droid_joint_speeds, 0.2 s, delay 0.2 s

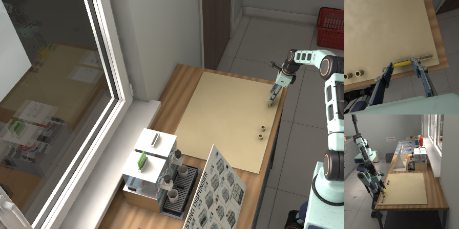R joints 76 61 17 69 2 45 -71, 354 -570 76, 29 1 -96, 1 -100 0, 59. Torso joints 417. Base. Camera 204 891 1583, 29 -59 -75, -93 -36 -8

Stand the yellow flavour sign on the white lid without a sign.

[0.00, -0.21, 0.01, 0.06, 0.02, 0.15, 0.06, 0.65, 0.000, 0.000, 0.000, 0.00]
